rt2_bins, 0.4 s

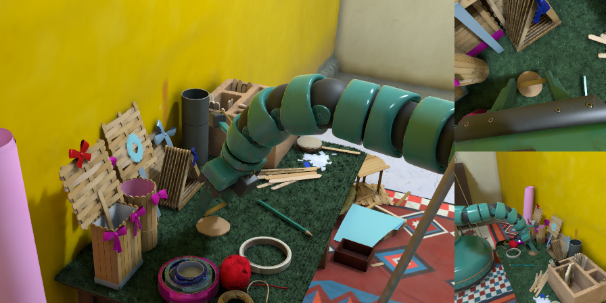R 669 19 47, 40 18 -90, 41 -91 0, 57. Camera -193 364 659, 81 -34 -48, -38 -93 3

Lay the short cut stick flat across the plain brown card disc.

0 125 132 128 127 128 123 147
